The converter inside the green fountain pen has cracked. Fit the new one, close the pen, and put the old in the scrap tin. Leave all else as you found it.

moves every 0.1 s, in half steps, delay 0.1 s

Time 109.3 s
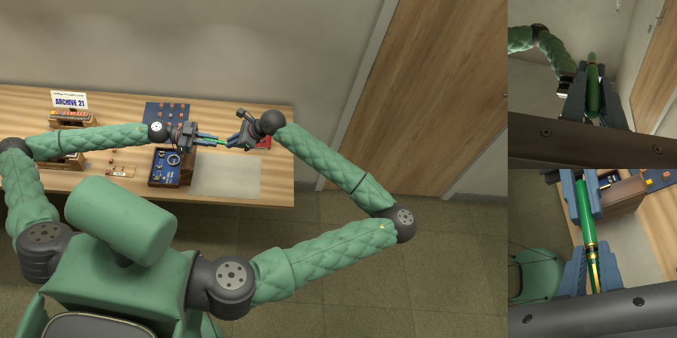C557 R497799467433573512518500598015e626771374 L487799469598500482518494598015e310802450

L498498499546500492500
L498498499585500484500
L498498499603500480500
L498496499606500479500
L498496499606500479500
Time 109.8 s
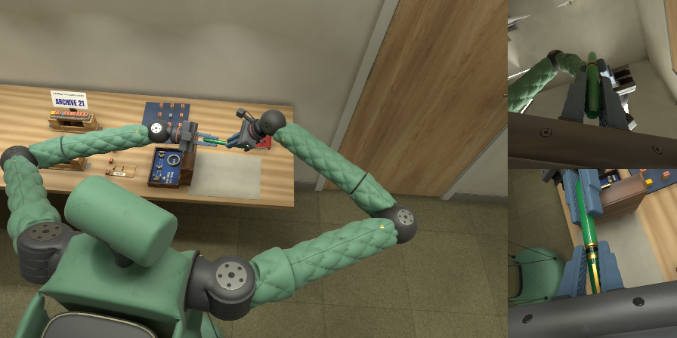C557 R497799467433573512518500598015e626771374 L488799469598500482513434574015e312810447

L500496497604500481500
L500496497604498481500
L498498499607500478500
L498498499604500478500
L498496499608500479500
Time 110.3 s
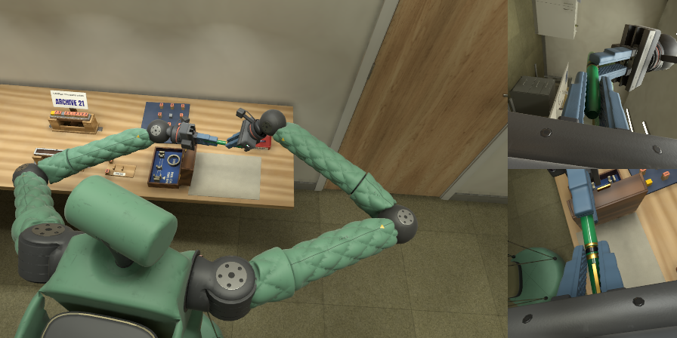C557 R497799467433573513518500598015e626771374 L488799469598499482496402482015e317828441

L500496497606500479500
L500498497606500479500
L498498496606500479500
L498496499606500479500
L498498499604500481500
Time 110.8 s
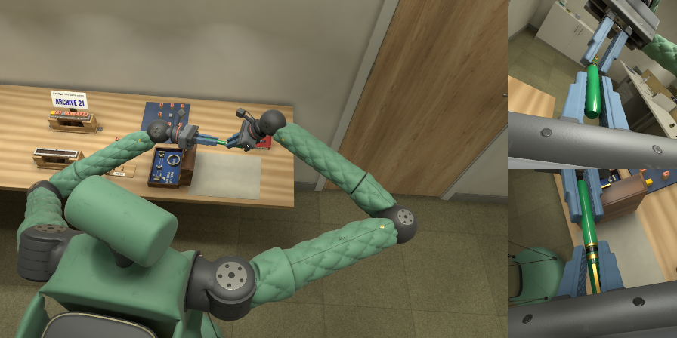C557 R497799467433573512518500598015e626771374 L488799469598499481482467407015e326844433

L498498499604500481500
L500498497606500479500
L500498497608500479500
L498496499607500481500
L498496499604500481500
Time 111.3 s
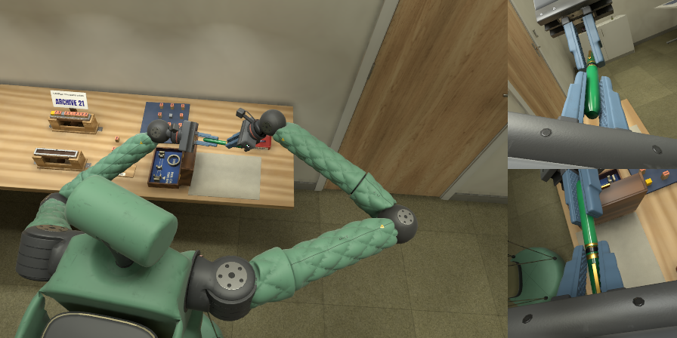C557 R497799467433573513518500598015e625771375 L488799469598499481486564425015e335856426

L498498499606500479500
L498498499600500480500
L498496499560500490500
L498496499520500497500
hold
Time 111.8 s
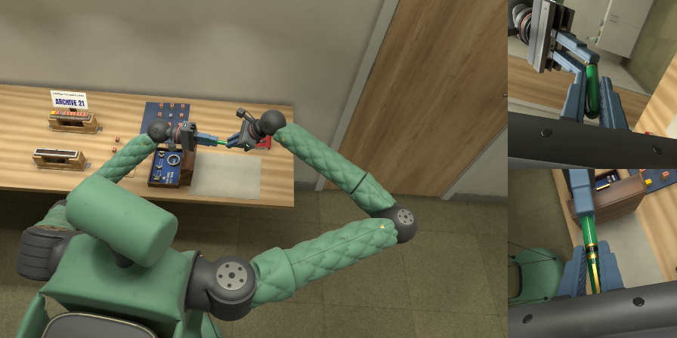C557 R497799467433573513518500598015e625771375 L488799469598500481498600492015e341862422

hold
L498498499500500500512
hold
hold
hold
L498496496492500501500
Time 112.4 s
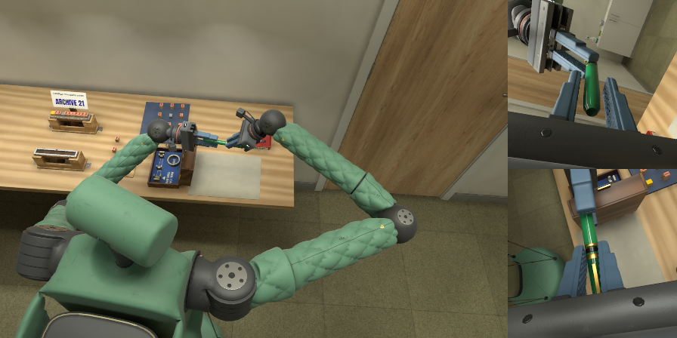C557 R497799467433573512518500598015e625771375 L488799469598500481499600493027e341862422

L498496496454500508500
L497496498414500515500
L497496498396500519500
L498496499393500519500
L498496499396500519500
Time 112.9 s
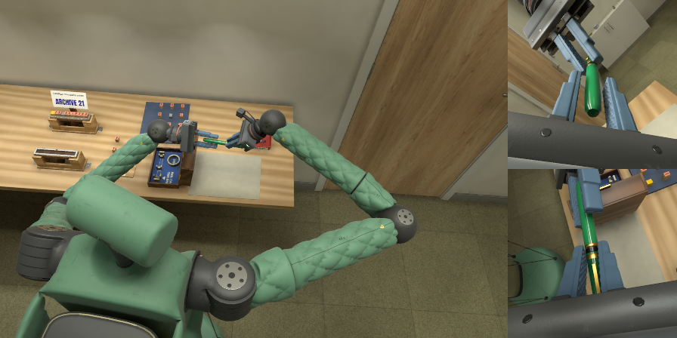C557 R497799467433573512518500598015e625771375 L488799469598499481489580441027e337858424

L497498498396500519500
L497496498394500518500e475466524
L497496498393500519500
L497496498393502519500
L497498498393502519500
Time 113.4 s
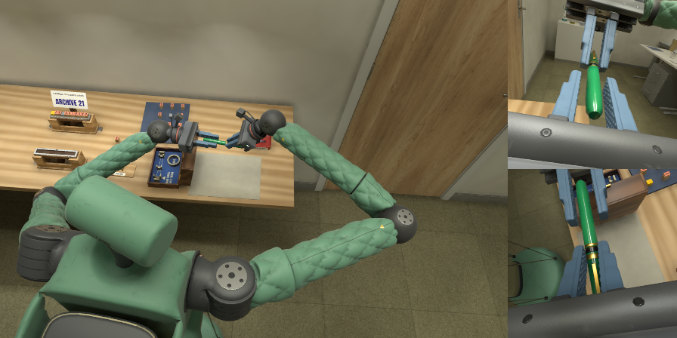C557 R497799467433573512518500598015e625771375 L488799469598499482482491402027e329849430

L498498499394500521500
L498496499396500519500
L497496498394500518500
L497498498393500519500
L497496498392500521500
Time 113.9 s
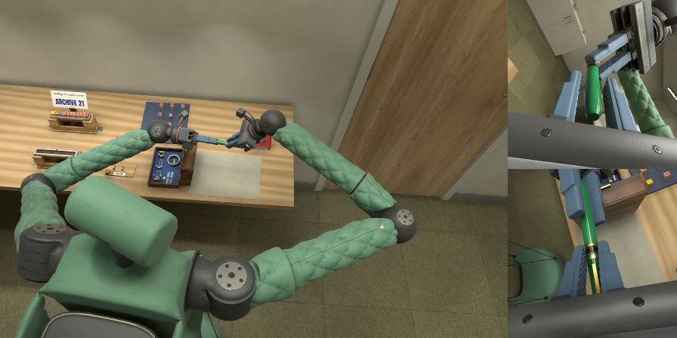C557 R497799467433573512518500598015e625771375 L488799469598499482491409459027e321836437

L497496498396502519500
L497496498393502519500
L498498499396500519500
L498496499394500521500
L497498498394502521500
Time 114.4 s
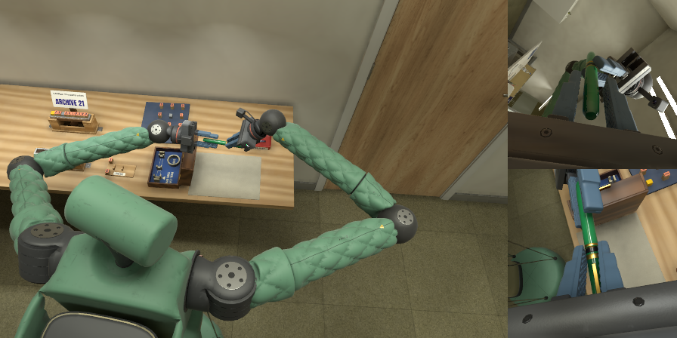C557 R497799467433573512518500598015e625771374 L488799469598499482509418557027e314819444

L497496498393502519500
L498498496404500518500
L497498498439500512500
L497496498479500504500
hold
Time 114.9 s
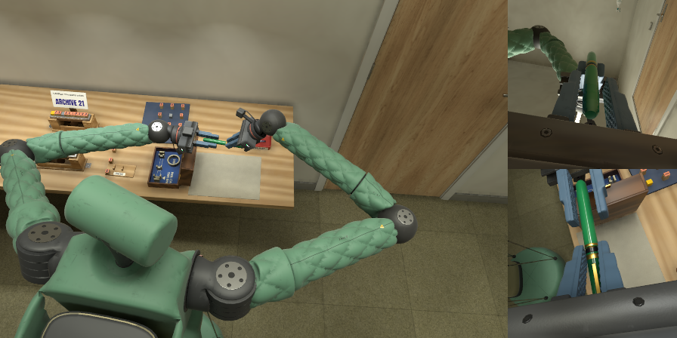C557 R497799467433573512518500598015e626771374 L488799469598500482518493598027e311804450

L500498497500500500473
L500498497
hold
hold
L496496499508500499500
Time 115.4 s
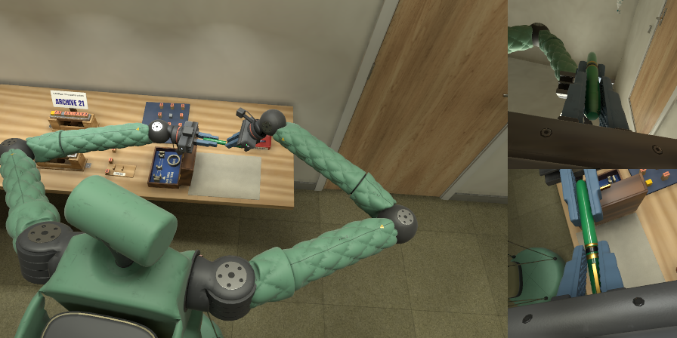C557 R497799467433573512518500598015e626771374 L488799469598500482518494598015e311803450

L497496500547500490500
L498496499588500483500
L498498499604500481500
L498496499607498481500
L497498498607500478500
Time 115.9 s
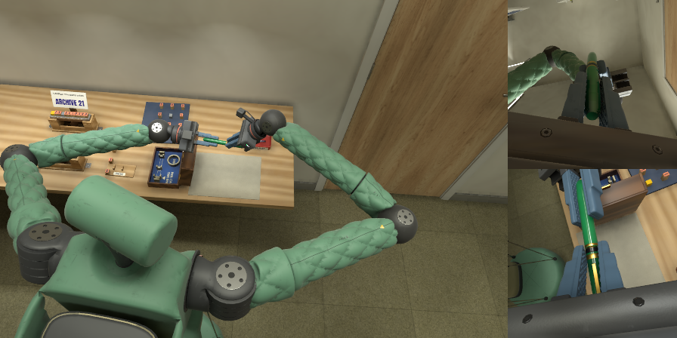C557 R497799467433573513518500598015e626771374 L488799469598501482515443580015e312811448

L498496499606500479500
L498496499606498479500
L498496499606500479500
L498498499606500479500
L498498499606498479500
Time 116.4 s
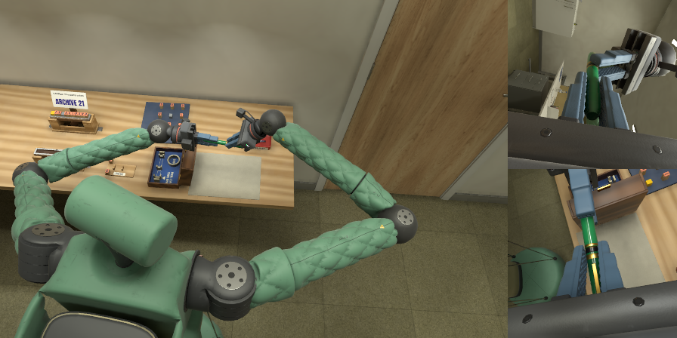C557 R497799467433573512518500598015e626771374 L488799469598500482498400492015e318829440

L497496498606498479500
L497496498606500479500
L498496499606500479500
L498498499608500479500
L498498499608500479500
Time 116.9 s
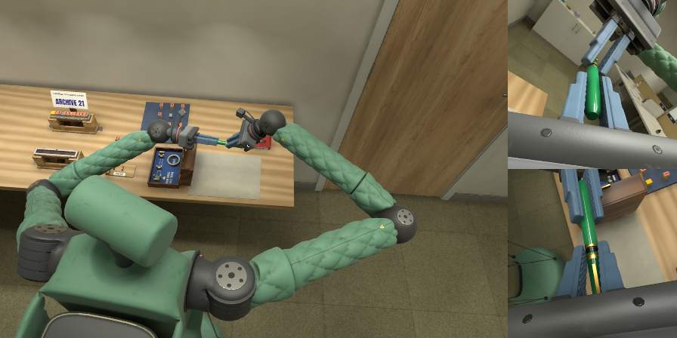C557 R497799467433573513518500598015e625771375 L488799469598499481483456412015e326845433

L498498499603500480500
L498496499606500479500
L498498499607498481500
L498498499608498479500
L497498500606500479500
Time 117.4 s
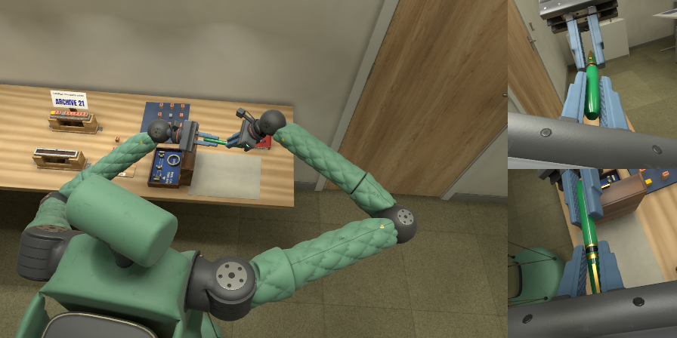C557 R497799467433573513518500598015e625771375 L488799469598500481485555418015e335856426

L497496500607500481500
L498496499599498482500
L498496499561498488500
hold
hold
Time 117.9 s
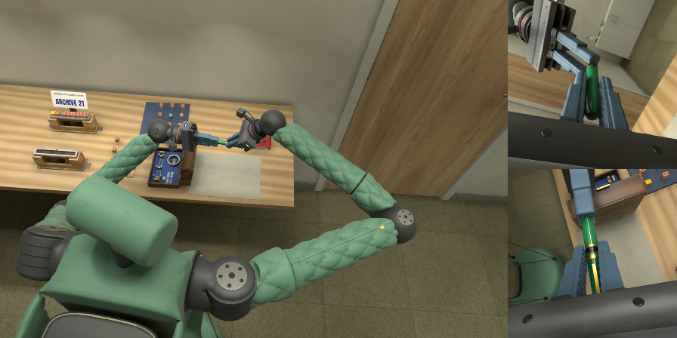C557 R497799467433573513518500598015e625771375 L488799469598500481499600491015e342862422

hold
L498496499500500500512
hold
hold
hold
hold
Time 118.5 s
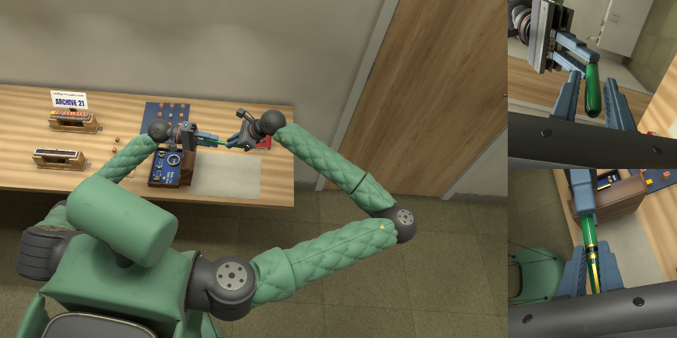C557 R497799467433573512518500598015e625771375 L488799469598500481499600493027e342862422

L497498498
L497498498474500505500
L497496498430500513500
L497496498404500518500
L498498499396500519500
L498496499393500519500
